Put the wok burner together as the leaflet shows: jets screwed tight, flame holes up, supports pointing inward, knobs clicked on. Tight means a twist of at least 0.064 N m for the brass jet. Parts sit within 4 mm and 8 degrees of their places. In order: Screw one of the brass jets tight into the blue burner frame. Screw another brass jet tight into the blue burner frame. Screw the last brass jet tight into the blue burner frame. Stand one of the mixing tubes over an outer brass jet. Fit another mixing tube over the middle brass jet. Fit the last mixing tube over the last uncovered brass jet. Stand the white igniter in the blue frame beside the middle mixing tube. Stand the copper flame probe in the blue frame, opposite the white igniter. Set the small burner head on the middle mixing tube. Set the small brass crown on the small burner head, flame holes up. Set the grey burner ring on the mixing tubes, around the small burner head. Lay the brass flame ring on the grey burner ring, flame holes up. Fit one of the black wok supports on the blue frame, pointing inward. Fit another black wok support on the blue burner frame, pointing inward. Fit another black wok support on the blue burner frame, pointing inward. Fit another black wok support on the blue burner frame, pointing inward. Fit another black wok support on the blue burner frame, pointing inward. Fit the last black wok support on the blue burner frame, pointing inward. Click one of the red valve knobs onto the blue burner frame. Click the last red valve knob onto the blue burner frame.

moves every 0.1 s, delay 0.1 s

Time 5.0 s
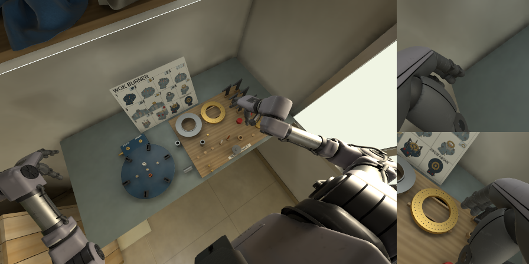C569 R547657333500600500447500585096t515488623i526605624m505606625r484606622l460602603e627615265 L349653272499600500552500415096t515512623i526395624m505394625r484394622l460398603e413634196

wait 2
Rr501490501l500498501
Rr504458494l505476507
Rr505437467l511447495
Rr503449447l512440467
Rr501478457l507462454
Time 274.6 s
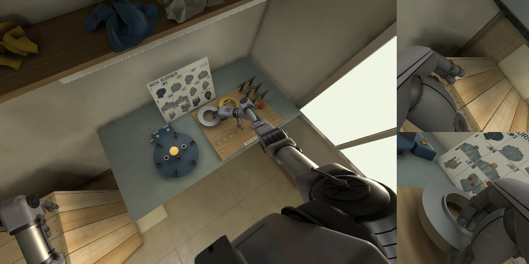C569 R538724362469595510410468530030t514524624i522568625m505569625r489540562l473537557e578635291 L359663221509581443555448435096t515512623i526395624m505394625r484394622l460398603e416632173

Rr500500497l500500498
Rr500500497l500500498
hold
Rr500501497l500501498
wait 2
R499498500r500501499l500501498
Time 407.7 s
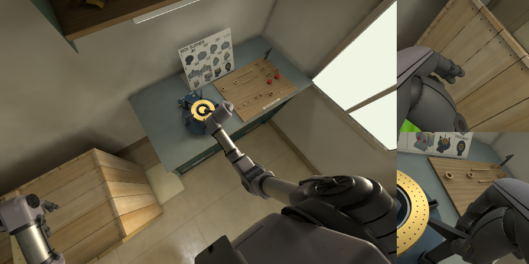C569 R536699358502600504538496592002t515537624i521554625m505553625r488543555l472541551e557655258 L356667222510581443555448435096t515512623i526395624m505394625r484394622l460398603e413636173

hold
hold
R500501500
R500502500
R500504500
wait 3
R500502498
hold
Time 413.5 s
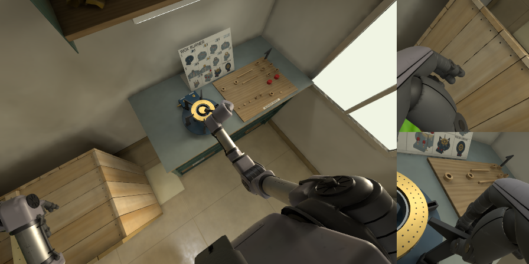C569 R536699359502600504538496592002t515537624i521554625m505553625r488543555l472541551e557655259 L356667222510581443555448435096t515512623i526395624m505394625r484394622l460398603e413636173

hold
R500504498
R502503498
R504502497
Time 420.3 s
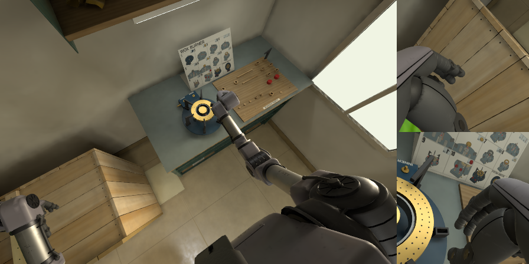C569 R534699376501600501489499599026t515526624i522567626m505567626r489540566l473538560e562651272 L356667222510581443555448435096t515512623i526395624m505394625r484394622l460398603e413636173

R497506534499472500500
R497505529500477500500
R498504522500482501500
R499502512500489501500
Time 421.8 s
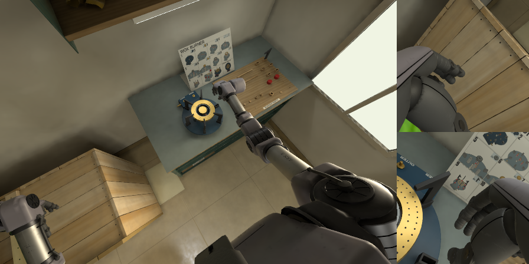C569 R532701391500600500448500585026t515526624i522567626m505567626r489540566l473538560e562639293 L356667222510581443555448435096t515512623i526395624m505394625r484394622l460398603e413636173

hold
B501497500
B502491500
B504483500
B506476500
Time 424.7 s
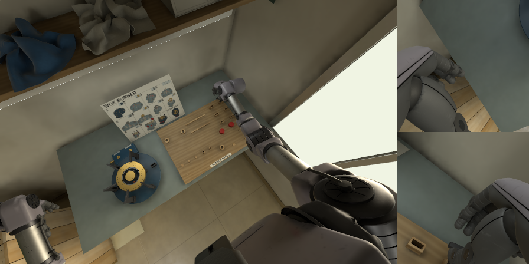C569 R533699393500600500447500585026t515526624i522567626m505567626r489540566l473538560e561637294 L357665223510581443555448435096t515512623i526395624m505394625r484394622l460398603e413634174

B505480500
B503488500
hold
hold
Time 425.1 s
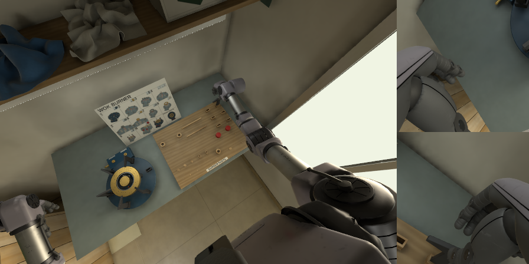C569 R527701387500600500448500585026t515526624i522567626m505567626r489540566l473538560e556639289 L351667218510581443555448435096t515512623i526395624m505394625r484394622l460398603e408636169

hold
R506500504
R512500507500501500500
R510499506
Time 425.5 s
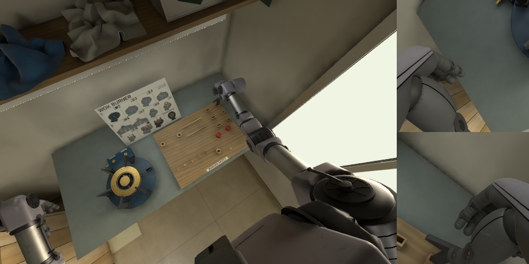C569 R528701388500600500448500585026t515526624i522567626m505567626r489540566l473538560e556638290 L351667218509581443555448435096t515512623i526395624m505394625r484394622l460398603e408636169

hold
R500500500
hold
hold
hold
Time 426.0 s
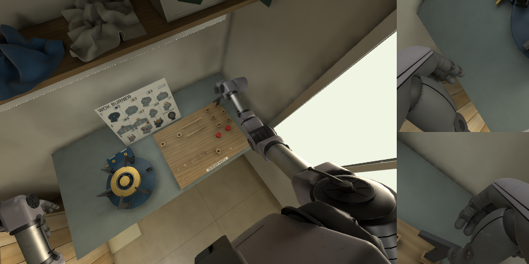C569 R530701389500600500448500586026t515526624i522567626m505567626r489540566l473538560e557638291 L351667218510581443555448435096t515512623i526395624m505394625r484394622l460398603e408636169

hold
R500500501
hold
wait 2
R500508500
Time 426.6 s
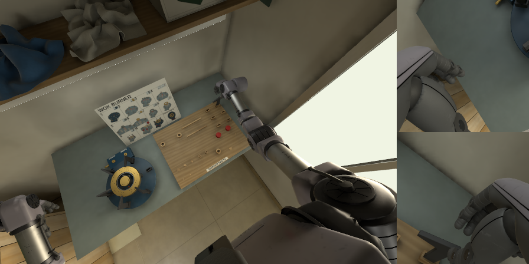C569 R530701389500600500448500586026t515526624i522567626m505567626r489540566l473538560e557637291 L351667218510581443555448435096t515512623i526395624m505394625r484394622l460398603e408636169

R500516500
R500521499
R499519499
R499515499
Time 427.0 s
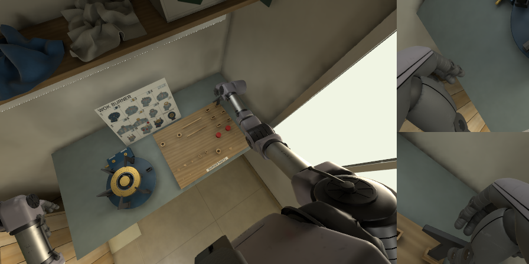C569 R530708389500600500448500586026t515526624i522567626m505567626r489540566l473538560e555636293 L351667218509581443555448435096t515512623i526395624m505394625r484394622l460398603e408636169

R500509500
R501504500
hold
hold
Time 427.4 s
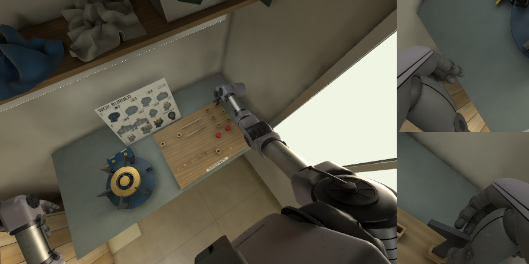C569 R530711389500600500448500586026t515526624i522567626m505567626r489540566l473538560e553635294 L351667218510581443555448435096t515512623i526395624m505394625r484394622l460398603e408636169

Rt500502500i500498500m500497500
Rt500505500i499494500m500494500
Rt500505500
Rt500505500i499494500m500494500
Rt500504500i499494500m500494500
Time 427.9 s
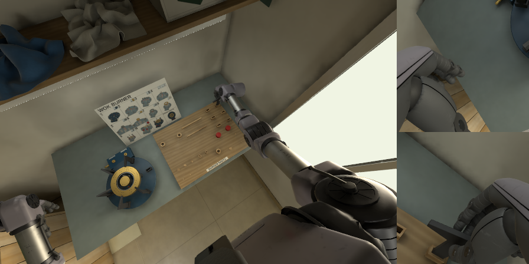C569 R530711389500600500448500586016t515531624i522562626m505562626r489540566l473538560e553635294 L351667218510581443555448435096t515512623i526395624m505394625r484394622l460398603e408636169

Rt500504500i499494500m500494500
Rt500504500i499494499m500494499
Rt500504500i499493499m500494499
Rt501505499i500497499m500497499
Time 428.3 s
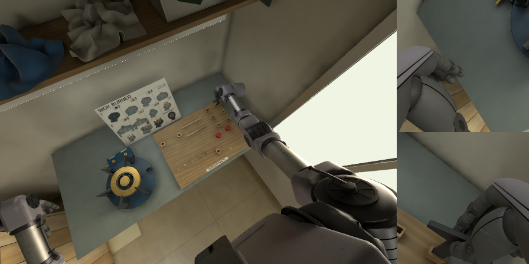C569 R530711389500600500448500586006t515534625i521555625m505555626r489540566l473538560e553635294 L351667218510581443555448435096t515512623i526395624m505394625r484394622l460398603e408636169

Rt502517494i499493497m500493496r500500498l500500498
Rt503528488i499488495m500488493r500500497
Rt504530486i499485494m500486492l500500497
Ri499484493m500485492r500500497
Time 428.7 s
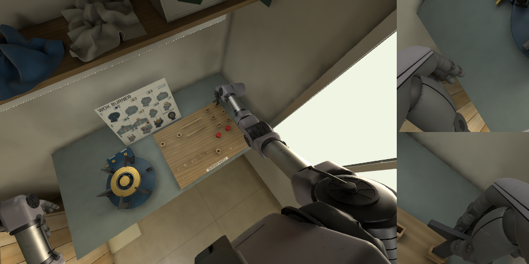C569 R530711389500600500448500586003t515537624i521554625m505554625r489540563l473538558e553635294 L351667218510581443555448435096t515512623i526395624m505394625r484394622l460398603e408636169

Rr500500497l500500498
Ri499483493l500500498
Rr500500497l500500498
hold
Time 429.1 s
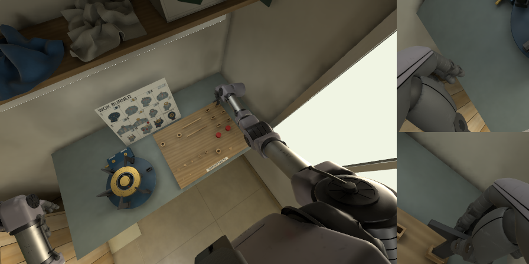C569 R530711389500600500448500586002t515537624i521554626m505554625r489540560l473538555e553635294 L351667218510581443555448435096t515512623i526395624m505394625r484394622l460398603e408636169

R500499500t504529486r500501497l500501498
R500495500
R500488500
R499479496r500501499l500501498
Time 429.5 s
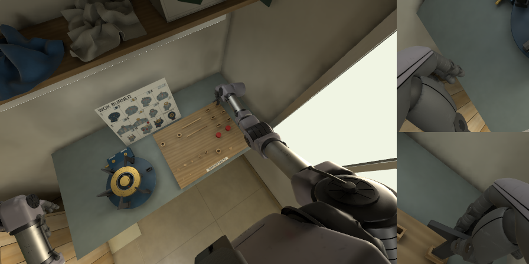C569 R530710389500600500448500586002t515537624i521554626m505554625r488541557l473539553e554635294 L351667218510581443555448435096t515512623i526395624m505394625r484394622l460398603e408636169

R498474488500499500500
R494477472
R490483458499499500500i499483492r500501499l500501499
R487489449499498500500
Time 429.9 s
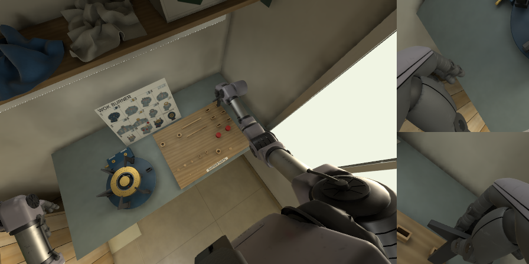C569 R528700381500600501448500585002t515537624i521554626m505554626r488542556l472539551e560642285 L351667218510582443555448435096t515512623i526395624m505394625r484394622l460398603e408636169

R487492449
R487492448500498500500
R487493449
R488493453499498501500
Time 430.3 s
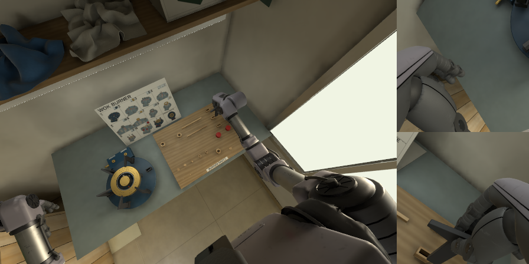C569 R523697360501600501446499584002t515537624i521554626m505554626r488543555l472540551e565651267 L351667218510581443555448435096t515512623i526395624m505394625r484394622l460398603e408636169

R490495458
R492496467
R493497475499499500500
R496497487
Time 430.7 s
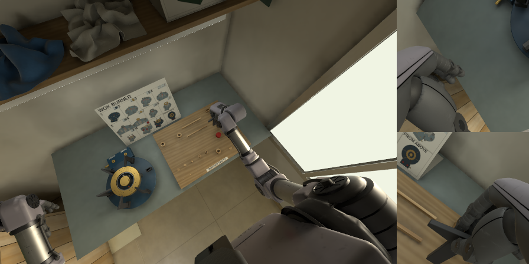C569 R519695343500600500445500583002t515537624i521554626m505554626r488543555l472540551e565655251 L351667218510581443555448435096t515512623i526395624m505394625r484394622l460398603e408636169

hold
hold
R500500500
hold
B500504500
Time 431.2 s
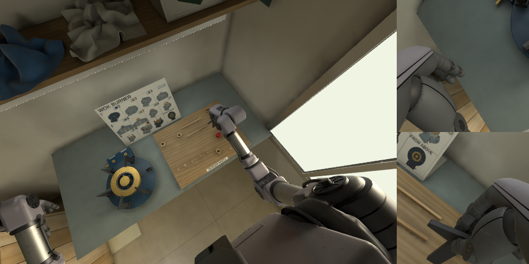C569 R518694341500600500444500583002t515537624i521554626m505554626r488543555l472540551e565656248 L351667218510581443555448435096t515512623i526395624m505394625r484394622l460398603e408636169

B500511500
B499521500
B498530500
B497539499
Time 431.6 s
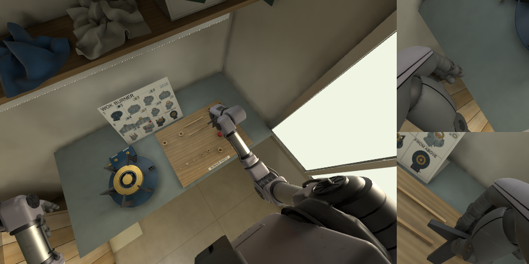C568 R521687343500600500443500582002t515537624i521554626m505554626r488543555l472540551e568649251 L354660219510581443556448435096t515512623i526395624m505394625r484394622l460398603e411629171

B497547499
B497552500
B497559500
B497564499
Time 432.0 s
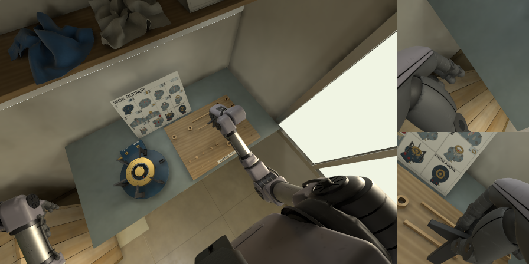C569 R521688338500600500444500583002t515537624i521554626m505554626r488543555l472540551e569650246 L352661216509581443555448435096t515512623i526395624m505394625r484394622l460398603e411630168

B497567499
B496569499
B496572499
B496573499
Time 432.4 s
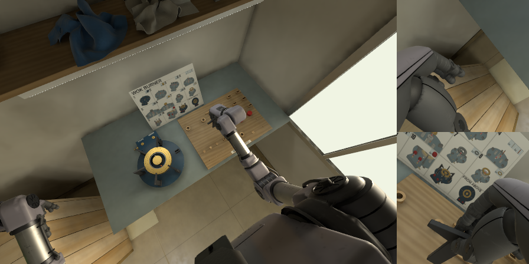C569 R519691341500600500444500583002t515537624i521554626m505554626r488543555l472540551e568653251 L351664219509581443555448435096t515512623i526395624m505394625r484394622l460398603e411632172

B496571500
B496572500
B496568500
B496565499
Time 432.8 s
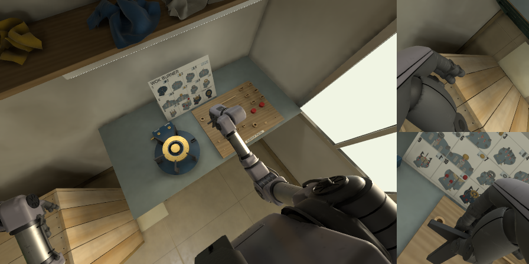C569 R519691339500600500444500583002t515537624i521554626m505554626r488543555l472540551e568652249 L351663216510581443555448435096t515512623i526395624m505394625r484394622l460398603e411632170

B497559499
Rt504528487 B497553499
B498545500
B498538500
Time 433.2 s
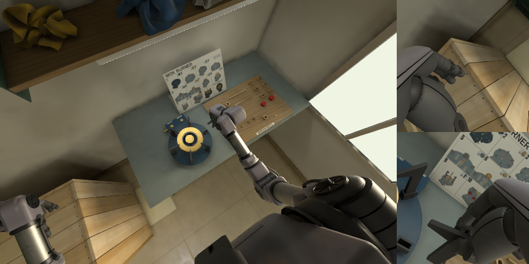C569 R519691345500600500443500582002t515537624i521554626m505554626r488543555l472540551e569652254 L353663220510581443556448436096t515512623i526395624m505394625r484394622l460398603e413632173

B498531500
B499523499
B499514499
hold
